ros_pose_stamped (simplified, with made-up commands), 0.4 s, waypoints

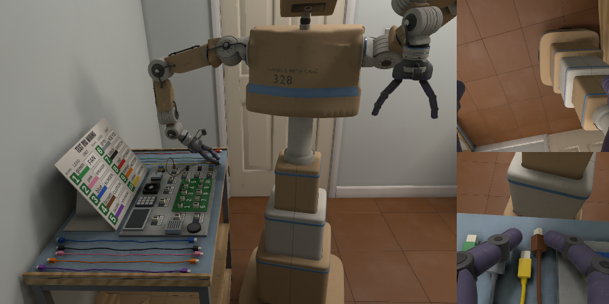R 14 -369 26, -17 75 -64, 97 23 1, 20, tips 0 -18 146, 0 18 147. L 360 303 416, 0 0 -100, 0 -100 0, 126, tips 0 75 146, 0 -74 147. Base. Camera 1364 98 772, -86 -26 -45, -27 96 -5
right_pose: {position: {x: 0.0144, y: -0.3689, z: 0.0256}, orientation: {x: -0.561, y: -0.712, z: -0.265, w: 0.330}}
right_gripper: {position: 0.0199}
right_thumb: {thumb_x: 0.0000, thumb_y: -0.0182, thumb_z: 0.1463}
right_index: {index_x: 0.0000, index_y: 0.0183, index_z: 0.1467}
left_pose: {position: {x: 0.3600, y: 0.3027, z: 0.4161}, orientation: {x: -1.000, y: 0.000, z: 0.001, w: 0.000}}
left_gripper: {position: 0.1261}
left_thumb: {thumb_x: 0.0000, thumb_y: 0.0746, thumb_z: 0.1460}
left_index: {index_x: 0.0000, index_y: -0.0740, index_z: 0.1466}
base: {forward: 0.0000, left: 0.0000, turn_left: 0.000}

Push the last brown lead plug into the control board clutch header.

right_pose: {position: {x: 0.0162, y: -0.3693, z: 0.0163}, orientation: {x: -0.554, y: -0.716, z: -0.257, w: 0.336}}
right_gripper: {position: 0.0198}
right_thumb: {thumb_x: 0.0000, thumb_y: -0.0182, thumb_z: 0.1457}
left_pose: {position: {x: 0.3597, y: 0.3026, z: 0.4163}, orientation: {x: -1.000, y: 0.000, z: 0.001, w: -0.001}}
base: {forward: 0.0001, left: 0.0000, turn_left: 0.001}
